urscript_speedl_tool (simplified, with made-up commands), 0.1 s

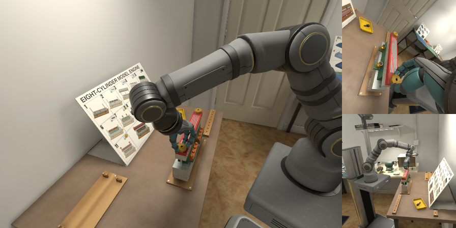R 27 352 371, 0 100 0, 78 0 63, 21, tips 11 23 104, 20 56 105, 5 57 105. Base. Camera 521, -1 54 84, 100 1 0

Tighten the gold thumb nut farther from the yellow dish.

speedl(in_tool([0.000, 0.000, 0.000, 0.00, 0.00, 0.00]), a=5)
rq_move(237)
set_thumb([0.000, 0.000, 0.000])
set_index([0.000, 0.000, 0.000])
set_middle([0.000, 0.000, 0.000])
set_base([0.000, 0.000, 0.00])
